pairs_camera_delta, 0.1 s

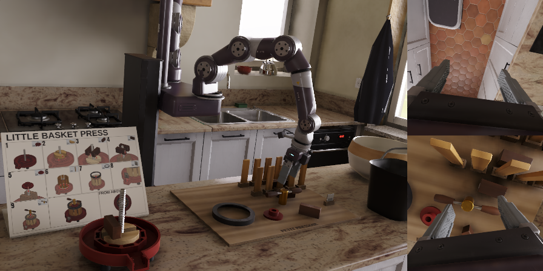R 312 153 1540, -26 88 41, 60 -19 77, 84. L -176 -323 2202, -10 96 26, -50 -27 82, 94. Base. Camera 623, 10 -96 -26

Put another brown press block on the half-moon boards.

R: position x=+7 y=+5 z=+9 rotation rx=+0.8 ry=+8.0 rz=+3.6 | L: position x=+0 y=+0 z=+0
